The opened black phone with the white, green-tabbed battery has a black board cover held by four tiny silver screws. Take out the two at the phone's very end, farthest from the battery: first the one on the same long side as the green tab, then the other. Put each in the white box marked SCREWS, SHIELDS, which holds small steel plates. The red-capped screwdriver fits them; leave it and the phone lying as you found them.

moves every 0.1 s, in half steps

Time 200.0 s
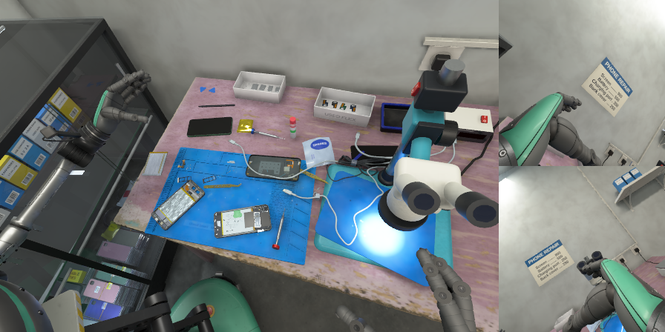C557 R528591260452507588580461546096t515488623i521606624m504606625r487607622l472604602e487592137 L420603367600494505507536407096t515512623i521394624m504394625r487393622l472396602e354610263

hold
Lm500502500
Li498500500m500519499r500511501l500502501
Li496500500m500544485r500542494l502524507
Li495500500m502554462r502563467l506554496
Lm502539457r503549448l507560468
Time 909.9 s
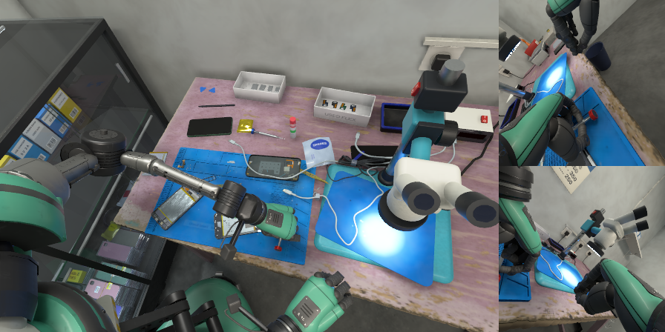C557 R520653271549579537556439556000t513540623i521548625m504550625r488551622l472553609e482631153 L496674300498600508403496524000t518462606i519446607m507455563r490457556l478459551e397614338

hold
hold
Ri500502500
Lt501492496i501508496
Lt500499500i500501500
Lt500501500i500499500
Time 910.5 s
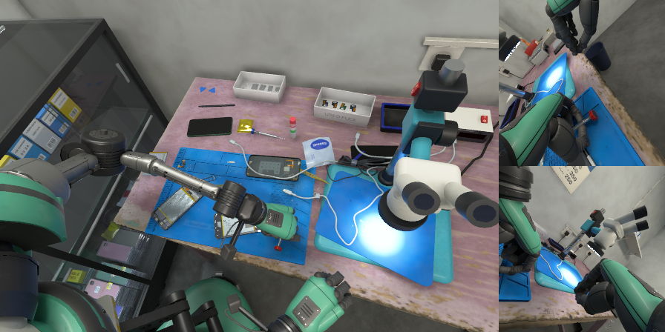C557 R520653271549579537556439556000t513540623i521548625m504550625r488551622l472553609e482631153 L495674300498600508403496524000t518463606i519445608m507455563r490457556l478459551e397614338

Lt500501500i500498500
Ri501503500 Lt500501499i500498500
Ri501503500 Lt501502500i500497500
Lt501502500
Ri500503500 Lt500502499i499497500
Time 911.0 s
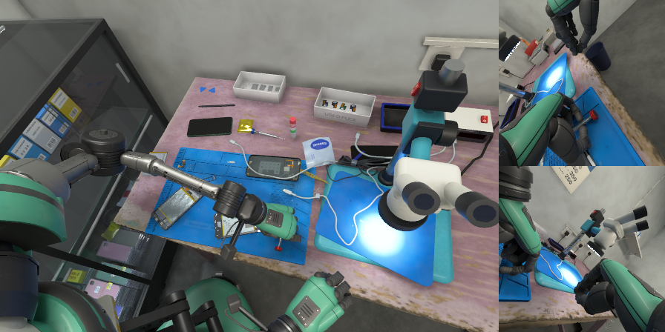C557 R520653271549579537556439556000t513540623i521548625m504550625r488551622l472553609e482631153 L495674300498600508403496524003t519467606i519442607m507455563r490457556l478459551e397614338

Ri500503500 Lt500499499
hold
Li500498501
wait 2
L499482498
L499464498
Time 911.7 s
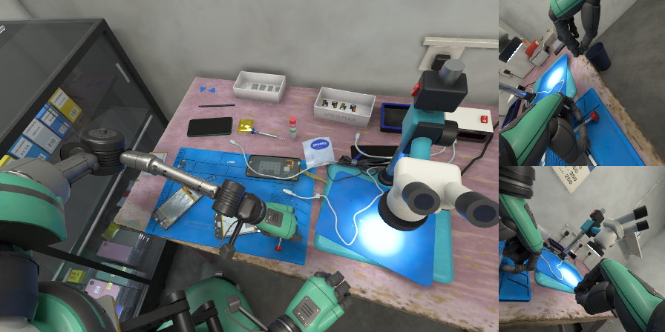C557 R520653271549579537556439556000t513540623i521548625m504550625r488551622l472553609e482631153 L495671300498600508403496524003t519466605i518440607m507455563r490457556l478459551e397614338

L498458501500504500500i500498500m500501503r500501502l500501501
L498466501500512500500t499501501i499499500m500501506r500500504l501503503
Ri500502500 L495480503498522501500m500500506r500501504l501501505
L492494506498532501500m499500506l500501503
L491500509498536501500m499501505r501503504l500500502
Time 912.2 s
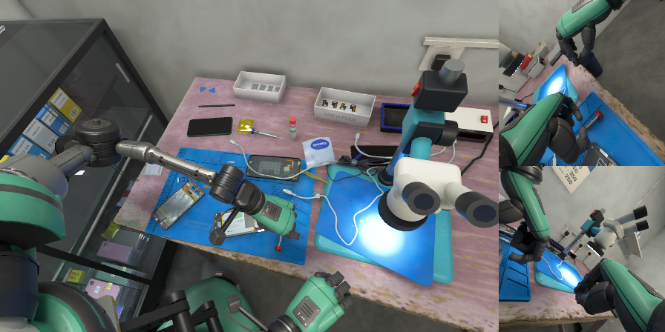C557 R520653271549579537556439556000t513540623i521548625m504550625r488551622l472553609e482631153 L494665301499600507410496543004t518467606i518439608m506456571r490458561l478461555e396609341

L490502510498536501500m500501504l500500502
L490500507497536502500m500500502r500501503
Ri501503500 L490500507497536502500m500500501r500500502l501500502
Ri501503500 L491500509498536501500m500500501
L491500509498536501500r500499502l500500502
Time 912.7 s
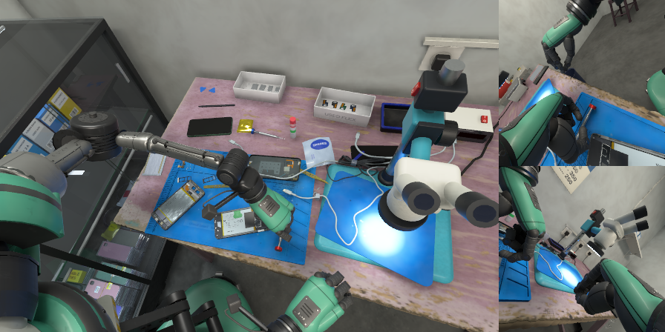C557 R520653271549579537556439556000t513540623i521548625m504550625r488551622l472553609e482631153 L492665303500600505429497571004t518467606i518439608m506457574r490460565l479461558e397606343

Ri500503500 L491500509498536501500
Ri500503500 L490500507498536501500l500500501
L492500506497536502500
L492500506497536502500
L491500509498536501500
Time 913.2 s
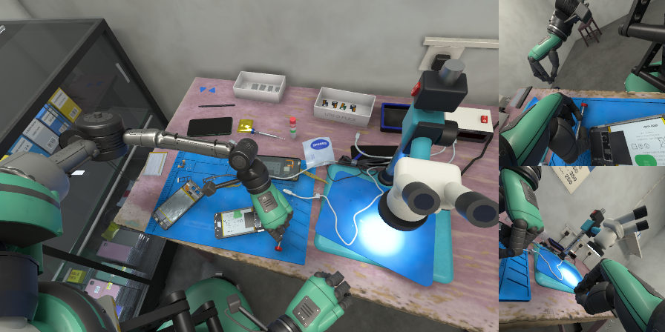C557 R520653271549579537556439556000t513540623i521548625m504550625r488551622l472553609e482631153 L490665305501600502454499589004t518467606i518439608m506457574r490459567l479461559e400606343

L491502509498536501500
L493506505498530501500
L495514503500520503500
Ri500502500 L497522502501510502500
L498524501
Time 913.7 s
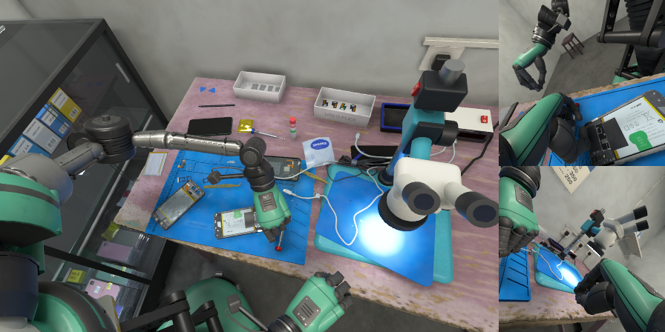C557 R520653271549579537556439556000t513540623i521548625m504550625r488551622l472553609e482631153 L488669306500600501476500597004t518467606i518439608m506457574r490459567l479461560e404608342

L500516500500500500500
L500506500
Ri501503500
Ri501503500
Ri500503500
Ri500503500
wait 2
L500500500t500499499i500501499r500500499
L501502502t500493497i501506497m500500498r500500498l500500498
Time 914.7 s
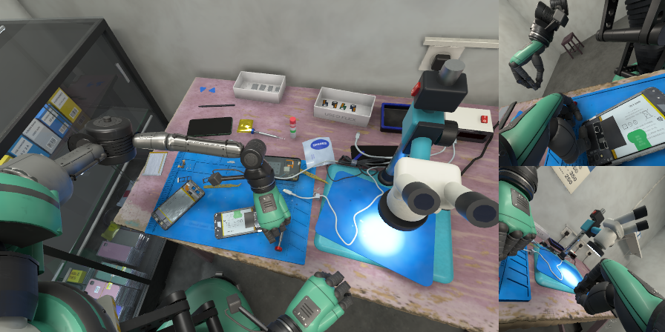C557 R520653271549579537556439556000t513540623i521548625m504550625r488551622l472553609e482631153 L488670306500600500476500597003t518466606i518439607m506457574r490459566l479461559e404609341

L501504502t500498499i500502499m500499500r500500499l501500500
L501506502t501493497i501506497m500500498r500500498l500500499
L500506500t500503502i500499502m500500501r500500501l500500501
L500506500t500499500i500502500r499500500l500499500
L500506500t499504502i499497502m500500502r500500501l500500501
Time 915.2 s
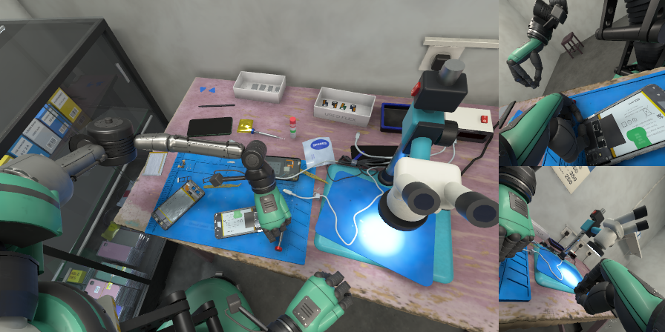C557 R520653271549579537556439556000t513540623i521548625m504550625r488551622l472553609e482631153 L488672306500600500476500597000t518462605i519443606m506457573r490459565l479461559e405609341

L500506500
L500506500t500503501
L500500500i499497502
Li499497503
Ri500502500 Lt500501501
Li499497502
Li499497502
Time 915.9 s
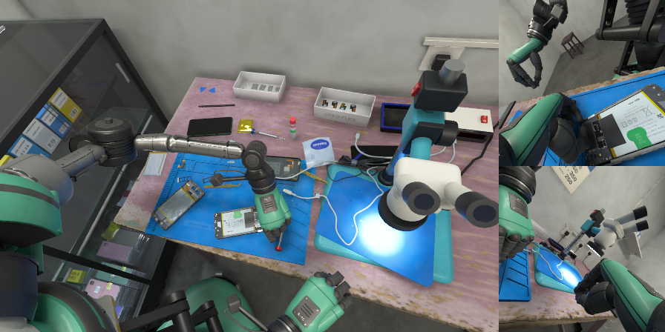C557 R520653271549579537556439556000t513540623i521548625m504550625r488551622l472553609e482631153 L488672306500600500476500597001t518466607i518441607m506457574r490459566l478461559e405609341

hold
Lt500495500i500503502
Li500504501
Ri501503500 Li501504501
Ri501503500 L498502501i501505500
Lt500497500
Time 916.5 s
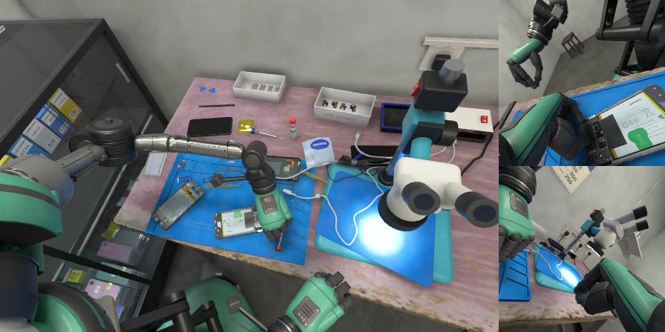C557 R520653271549579537556439556000t513540623i521548625m504550625r488551622l472553609e482631153 L488672306500600500476500597000t518461607i519447608m506457574r490459566l478461559e405609341

Ri500503500 Lt500496500
Ri500503500 L498504501t500499499i500501500
Lt500498497i500503498m500500498r500500499l501500499
Lt500497497i500504498m500500497r500500497l501500497
L498502501t501496498m500500497
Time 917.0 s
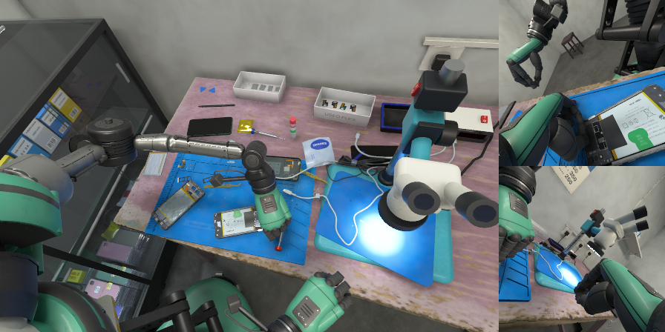C557 R520653271549579537556439556000t513540623i521548625m504550625r488551622l472553609e482631153 L488672306501600500476500597000t517461606i519448607m507457572r490460564l479461557e405609341

Lm500500497r500500497l501500497
Lm500500497r500500497
L500502500m500500497l500500498
Lm500500497r500500497l500499498
L500500500
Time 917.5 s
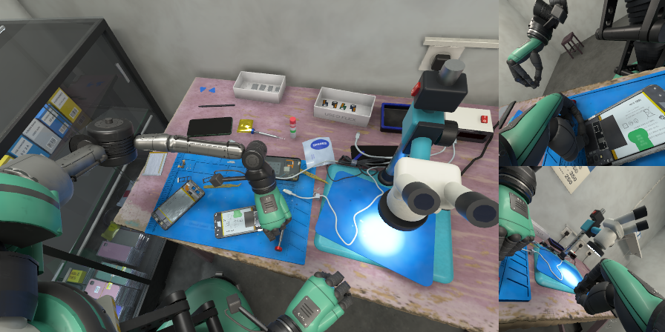C557 R520653271549579537556439556000t513540623i521548625m504550625r488551622l472553609e482631153 L488672306500600500476500597000t517461606i519448607m507456567r491460560l479460554e405609341

Ri500502500 L498496501m500500497r499499498l500499498
L498494501t500496498i500502499m500499498l500499499
L500490500t500498499r499498499
L500484500m500500501r500499501l500500501
Ri501503500 L500480500m500500502
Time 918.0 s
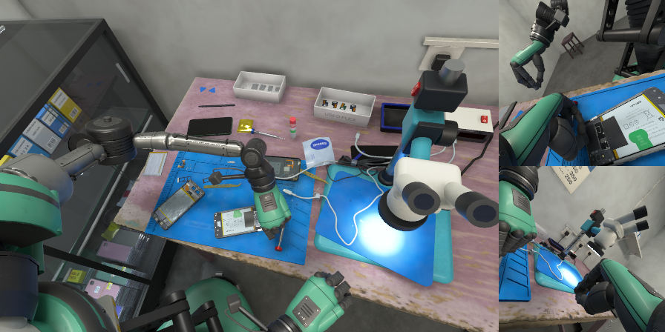C557 R520653271549579537556439556000t513540623i521548625m504550625r488551622l472553609e482631153 L488669306500600500476500597000t517460606i519449607m507456566r490458559l478459553e405609341

Ri501503500 L500482500l500500501
L500482500t501497499r500500501
Ri500503500 L499484498i501503499
Ri500503500 L499488498t501497498i501503498m500500499r500500499
L500494500t500498499i500503499l501500499
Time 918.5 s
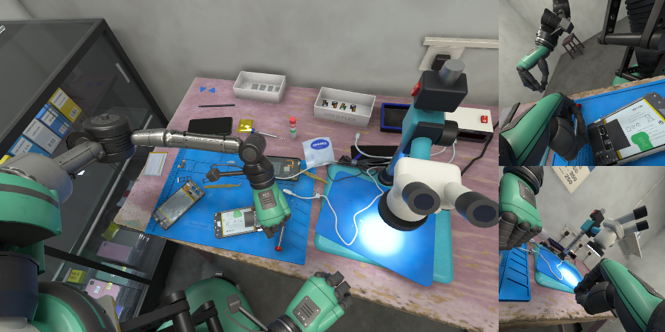C557 R520653271549579537556439556000t513540623i521548625m504550625r488551622l472553609e482631153 L488665306500600500476500597000t518460606i520449607m507456566r490458559l478459554e404607342

Li500502499l501500500
Lm500500501r500500501
hold
Li500501499m500500502l500500501
Ri500502500 Lt500499499
R498500501499504498500 Lt501499499
R492502506498512494500
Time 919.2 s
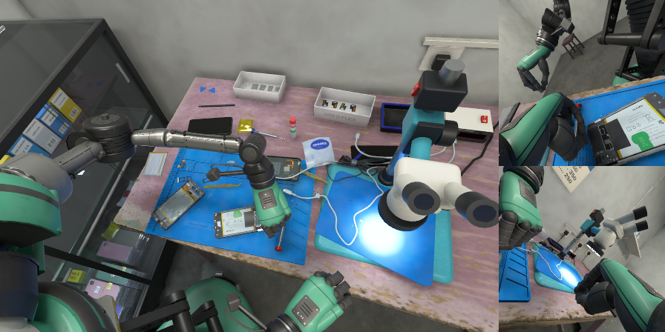C557 R520653271551578536556438555000t513540623i521548625m504550625r488551622l472553609e481632154 L488665306500600500476500597000t517460606i519448608m507456568r490458560l478459554e404607342

R486504508499518491500
R484504509498520490500i501503500
R484504509498522490500i501503500 Lt500498499
R487504509498524490500i500503500
R485504510496522491500
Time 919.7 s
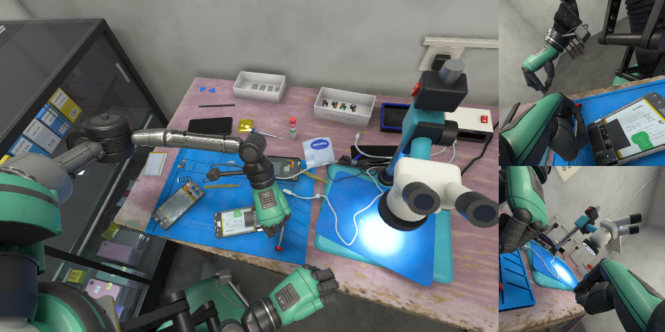C557 R517654273564574522560434544000t513540623i521548625m504550625r488551622l472553609e473639164 L488665306500600500476500597000t517460606i519448607m507456568r490458560l478459554e404607342

R485504510496522491500
R484504509498522490500
R484502509498522490500i501502500
R487502509498522490500
R487504509498522490500
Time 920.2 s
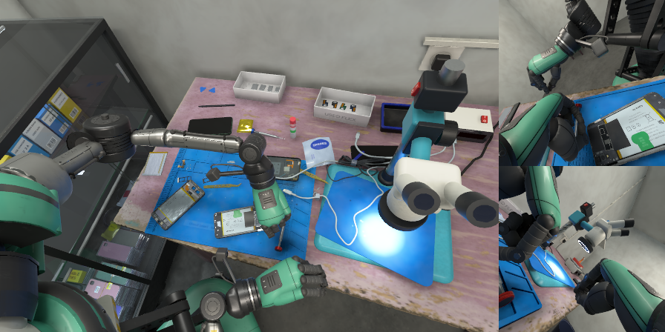C557 R513655275574567506562429533000t513540623i521548625m504550625r488551622l472553609e466643176 L488665306500600500476500597000t517460606i519448607m507456568r490458560l478459554e404607342

R485504510498522490500i500503500e486504549
R485504510498522490500i500503500
R488504511496522491500i500503500 Li500502499
R488506511496522491500
R490508510499520491500
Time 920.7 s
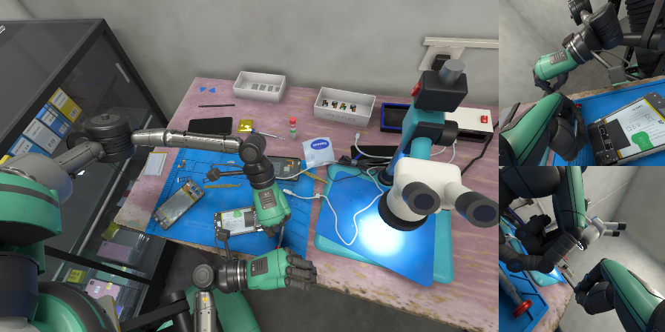C557 R510656278579560488561424522000t513540623i521548625m504550625r488551622l472553609e461643190 L488665306500600500476500597000t517460606i519448607m507456568r490458560l478459554e404607342

R497514507499512496500
R506520505499506498500
R511522505
R508518504
R504510502
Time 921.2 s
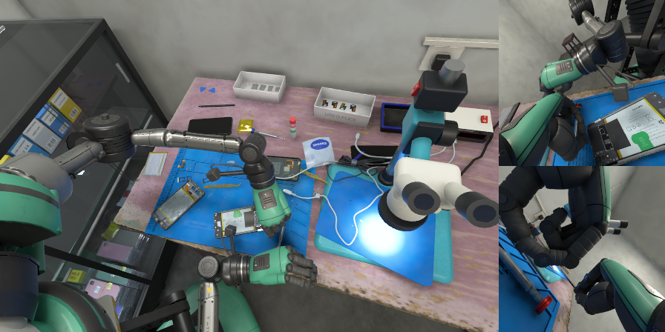C557 R511661279580558484560423520000t513540623i521548625m504550625r488551622l472553609e460643195 L488665306500600500476500597000t517460606i519448607m507456568r490458560l478459554e404607342

hold
hold
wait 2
L488506496
L478512493
L475514493
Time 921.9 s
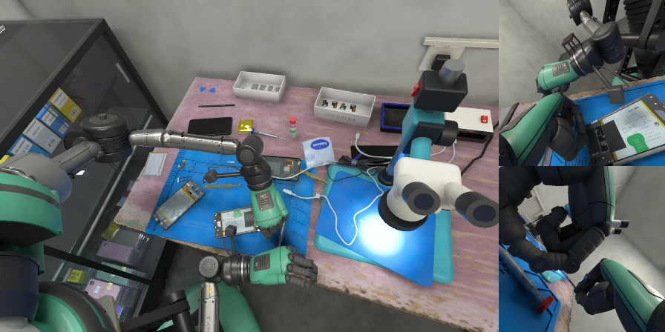C557 R511661279580558484560423520000t513540623i521548625m504550625r488551622l472553609e460643195 L486667306500600500476500597000t517460606i519448607m507456568r490458560l478459554e402607342

L481514494
Ri500502500 L489516495
L496516498
L499510498
hold
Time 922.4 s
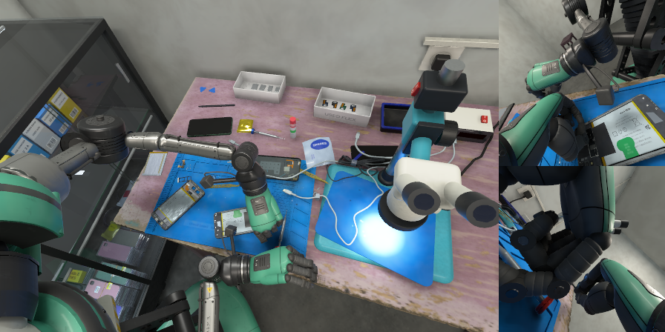C557 R511661279580558484560423520000t513540623i521548625m504550625r488551622l472553609e460643195 L483671305500600500476500597000t517460606i519448607m507456568r490458560l478459554e400608342

hold
Ri501503500
Ri501503500
hold
Ri500503500
Ri500503500
hold
Lt500499500i500501500m499500502r500501502l500501501
Lt500501500i499498500r500500502l501502503
Lt500502500i499496500m500500502r500499503l500501504
Lt500502500m500500502r500500503l500500504
Lm500500502l500500502
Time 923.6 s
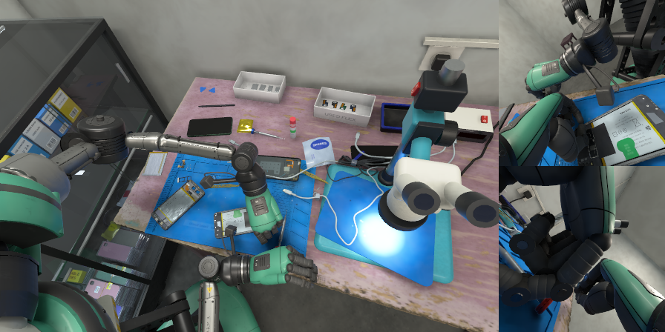C557 R511661279580558484560423520000t513540623i521548625m504550625r488551622l472553609e460643195 L483671305500600500476500597000t517462606i519445608m506456571r490458564l478461559e400608342

Ri500502500 Li500499500m500500502
Lm500500502r500501501
Lm500500502
Lr500501501
Ri501503500 Lm500500501
Ri501503500 Lr500500501
Ri500503500
Ri500503500
L501500502
L500502503
hold
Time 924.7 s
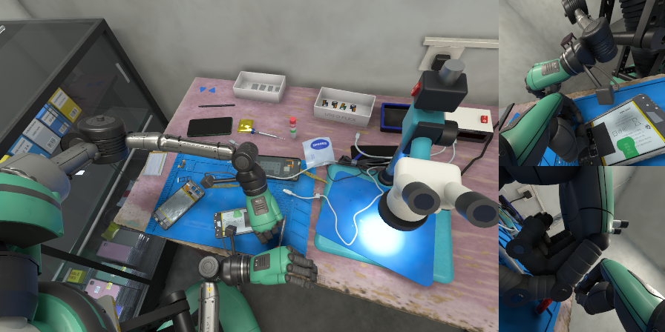C557 R511661279580558484560423520000t513540623i521548625m504550625r488551622l472553609e460643195 L483671305500600500476500597000t517462606i519444608m506456574r490460566l478461559e400608342

L498502501
L500502500
L500504500
L500504500
L500504500
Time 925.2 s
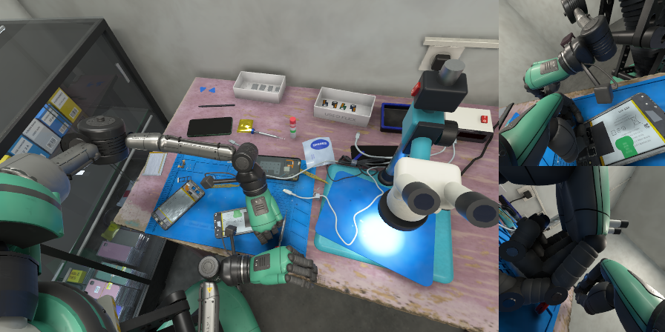C557 R511661279580558484560423520000t513540623i521548625m504550625r488551622l472553609e460643195 L483672305500600500476500597000t517462606i519444608m506456574r490460566l478461559e400608342

hold
L500502500
L500504500
hold
L500498500
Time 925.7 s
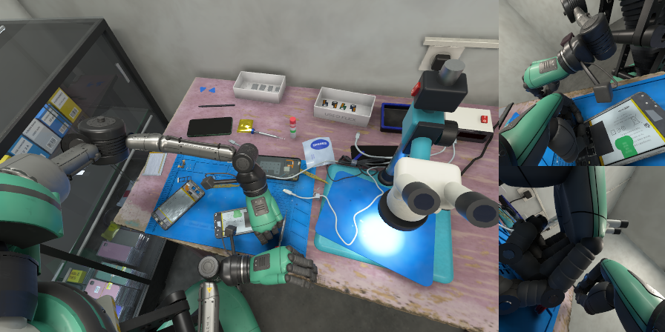C557 R511661279580558484560423520000t513540623i521548625m504550625r488551622l472553609e460643195 L483672305500600500476500597000t517462606i519444608m506456574r490460566l478461559e400608342

hold
Ri500502500
hold
hold
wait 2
L498502501
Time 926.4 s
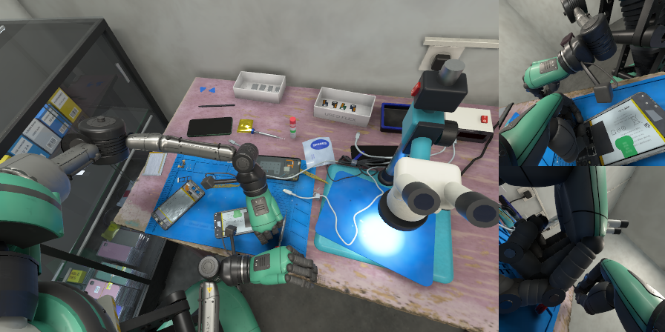C557 R511661279580558484560423520000t513540623i521548625m504550625r488551622l472553609e460643195 L483672305500600500476500597000t517462606i519444608m506456574r490460566l478461559e400608342

Ri501503500
Ri501503500 L500504500
hold
Ri500503500 Lt501500501
Ri500503500
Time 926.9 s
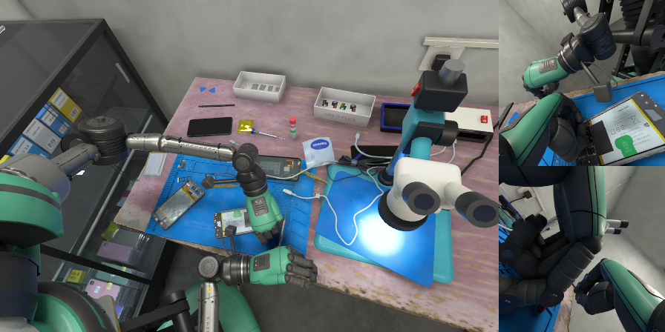C557 R511661279580558484560423520000t513540623i521548625m504550625r488551622l472553609e460643195 L483672305500600500476500597000t517462605i519444607m506456574r490460566l478461559e400608342

Lt501501502
Li499499501
hold
Lt500497501i500504500
L499502498
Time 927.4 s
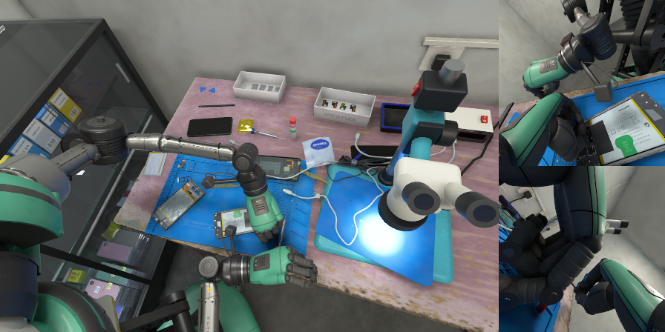C557 R511661279580558484560423520000t513540623i521548625m504550625r488551622l472553609e460643195 L483672305501600500476500597000t518462606i519444608m506456574r490460566l478461559e400608342

Lt500496500i501505500
Lt500501500i500501500
Ri500502500 L499504498t500499499i500502499m500500499r500500499
Lt500498498i500503498m500500497r500500497l501500497
L499502498
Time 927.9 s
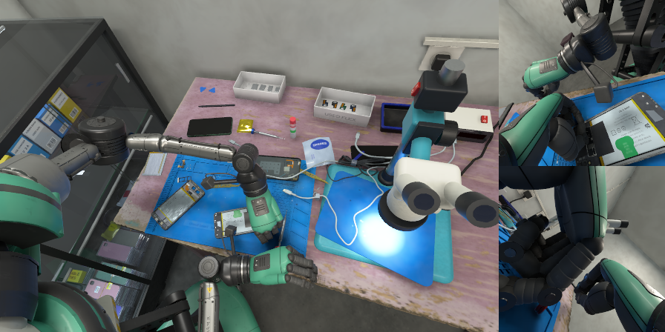C557 R511661279580558484560423520000t513540623i521548625m504550625r488551622l472553609e460643195 L483672305500600500476500597000t517460605i519447607m507456572r490460564l479461558e400608342

Lt501497499m500500497r500500497
Ri501503500 Lm500500497r500500497l500500498
Ri501503500 Lm500500497r500500497l500500498
hold
Ri500503500 Lm500500497r500499497l501499498
Ri500503500
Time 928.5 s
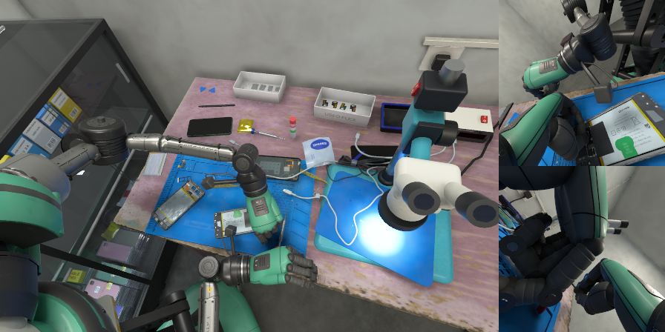C557 R511661279580558484560423520000t513540623i521548625m504550625r488551622l472553609e460643195 L483672305500600500476500597000t517459605i519447607m507456567r490460560l479461554e400608342

hold
Lm500499498r499499499l500499499
hold
hold
L500500500
Ri500502500 L499498498
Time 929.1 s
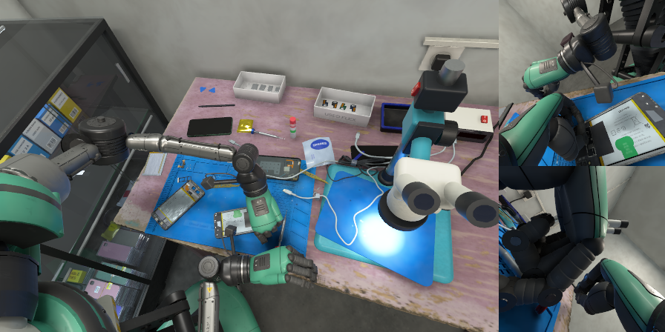C557 R511661279580558484560423520000t513540623i521548625m504550625r488551622l472553609e460643195 L483672305500600500476500597000t518459605i519447608m507455564r490459558l479459553e400608342

L499496498
L500494500t500498499r500499499
L501492502i500503498
Ri501503500 L500490500
Ri501503500 L500492500i501503498
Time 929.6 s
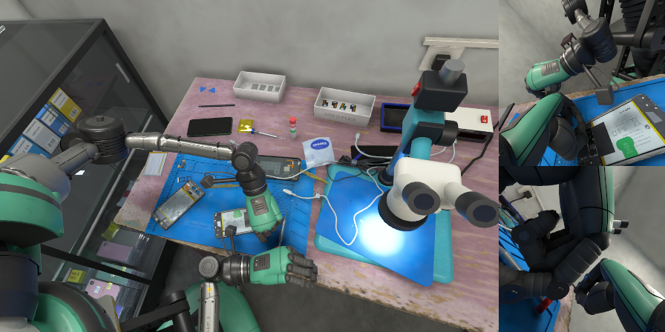C557 R511661279580558484560423520000t513540623i521548625m504550625r488551622l472553609e460643195 L483671305500600500476500597000t518459605i519448607m507455564r490458557l479459552e400608342

Ri500503500 L502492499
Ri500503500
Lt500499500i500502500
Lm500501502r500500501l500500501
Li500502499m500501503r500501502
Lt500498499l500501502
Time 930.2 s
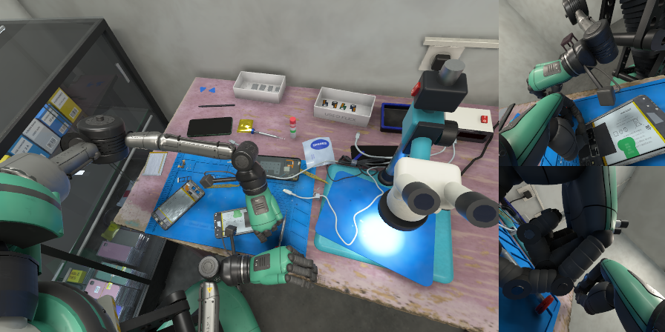C557 R511661279580558484560423520000t513540623i521548625m504550625r488551622l472553609e460643195 L483670305500600500476500597000t517459606i519448608m507456566r490458559l478459553e400608342

Lr500500502
Lm500500501r500500501
L497500500m500500501r500500501l501500501
L495500496t501500500i500499500m500500502r500500502l501500502
L492500496t500502500i499497500r500499503l501501504
L492500496t500503501i499496500m500500502r500499503l500501504
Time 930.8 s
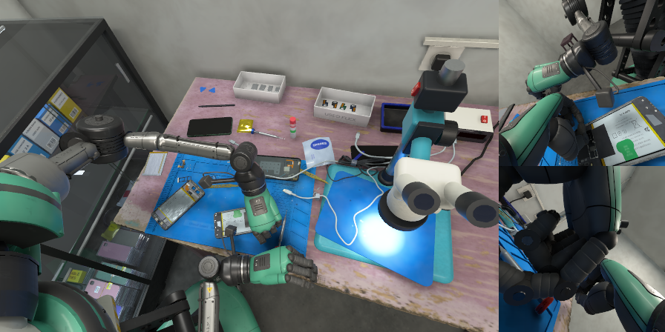C557 R511661279580558484560423520000t513540623i521548625m504550625r488551622l472553609e460643195 L482670304500600500476500597000t518460606i519446608m507456569r490458562l479460557e399608342

L492500496m499500502r500500502
L495502496i500499500m499500502
Ri500502500 L496502498m500500502r500501501
Lm500500502
L500502500m500500502r500501501
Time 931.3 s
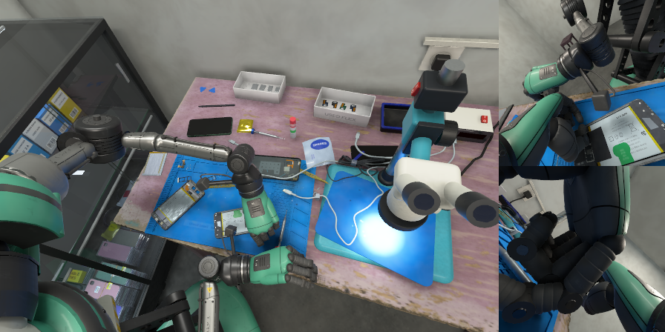C557 R511661279580558484560423520000t513540623i521548625m504550625r488551622l472553609e460643195 L481670304500600500476500597000t517462607i519444608m506456572r490459565l479461559e398607342

Lm500500502r500501501
L500504500m500500502
Ri501503500
Ri501503500 L500504500
hold
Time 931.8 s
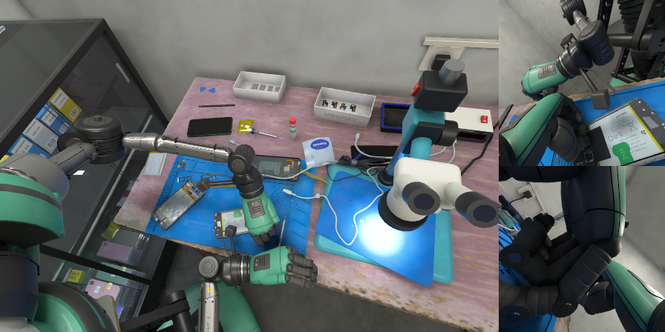C557 R511661279580558484560423520000t513540623i521548625m504550625r488551622l472553609e460643195 L481671304500600500476500597000t517462607i519444608m506457574r490460566l479461559e398608342

Ri500503500 L500502500
Ri500503500
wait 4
L498500501
hold
Ri500502500 L500500503
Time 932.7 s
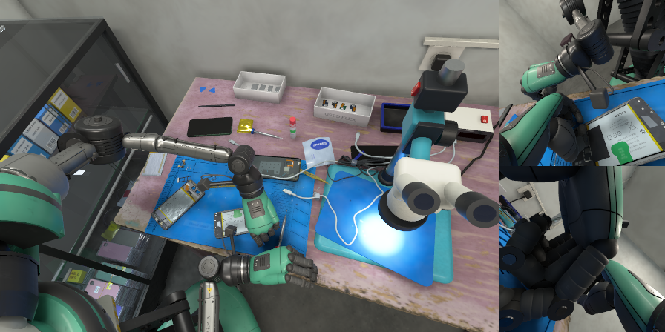C557 R511661279580558484560423520000t513540623i521548625m504550625r488551622l472553609e460643195 L481672304500600500476500597000t517462607i519444608m506457574r490460566l479461559e398608342

hold
L500498503
hold
Ri501503500
Ri501503500 L498500501
L500500503
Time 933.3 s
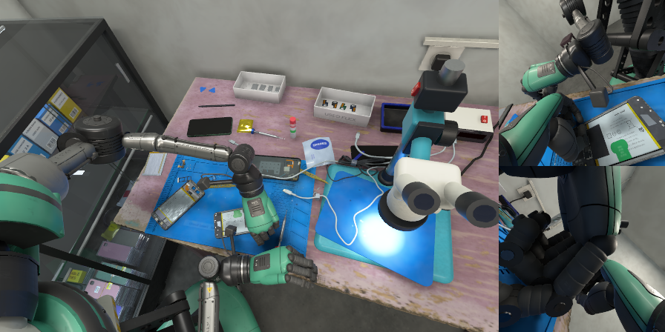C557 R511661279580558484560423520000t513540623i521548625m504550625r488551622l472553609e460643195 L481672305500600500476500597000t517462607i519444608m506457574r490460566l479461559e398608342

Ri500503500
Ri500503500
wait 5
Ri500502500 L500500497
hold
hold
hold
Ri501503500 L500500500
Ri501503500 L500502500
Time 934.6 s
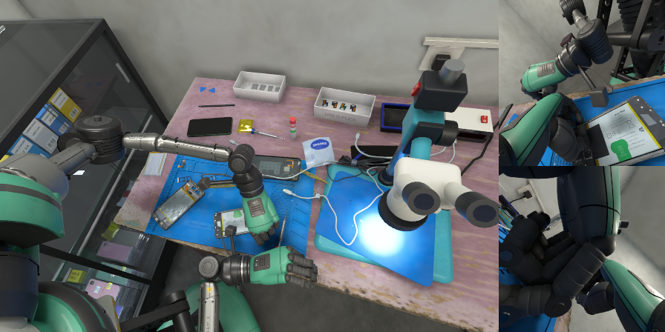C557 R511661279580558484560423520000t513540623i521548625m504550625r488551622l472553609e460643195 L481672305500600500476500597000t517462607i519444608m506457574r490460566l479461559e398608342

Ri500503500
Ri500503500
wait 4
L500494497
L500486497498500501500
L499476498
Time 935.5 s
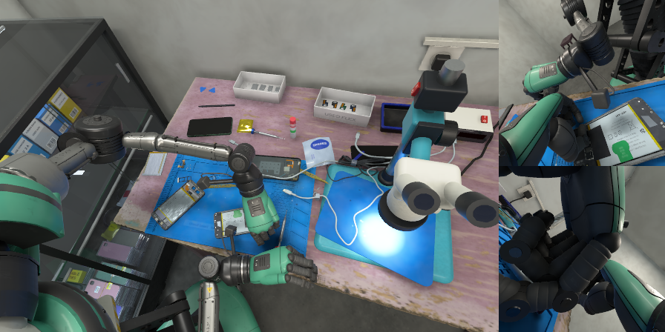C557 R511661279580558484560423520000t513540623i521548625m504550625r488551622l472553609e460643195 L481670304500600500476500597000t517462607i519444608m506457574r490460566l479461559e398608342

L498468497
L497462495
L497460495
L498462497
Ri500502500 L498468497
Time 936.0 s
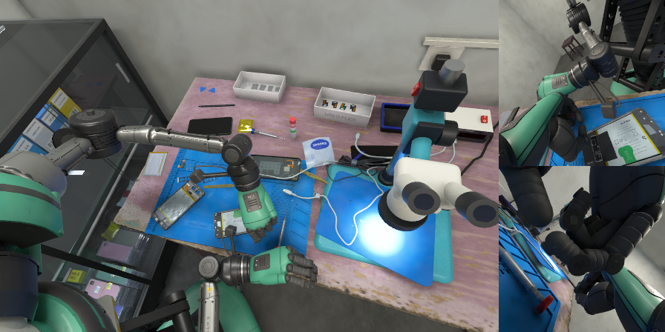C557 R511661279580558484560423520000t513540623i521548625m504550625r488551622l472553609e460643195 L480660303500600500476500597000t517462607i519444608m506457574r490460566l479461559e397604344

L498482497
L499494498
L500498500
hold
Ri501503500
Ri501503500
hold
Ri500503500
Ri500503500 Lt500497500i500503500
Lt500495500i500505500
hold
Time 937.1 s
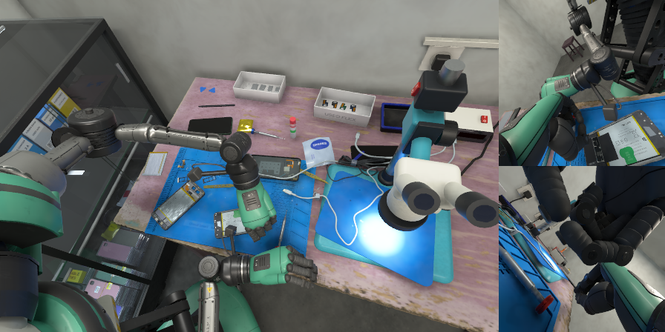C557 R511661279580558484560423520000t513540623i521548625m504550625r488551622l472553609e460643195 L480659303500600500476500597000t517460607i519446608m506457574r490460566l479461559e397604344

Lt500498499i500502499
Lt501498498i501503498m500500497r500500498l500500498
Lr500500497
Lm500500497r500500497l501500497
Lm500500497r500499498l501499498
Ri500502500 Lr500499498l500499498
Lm500500498
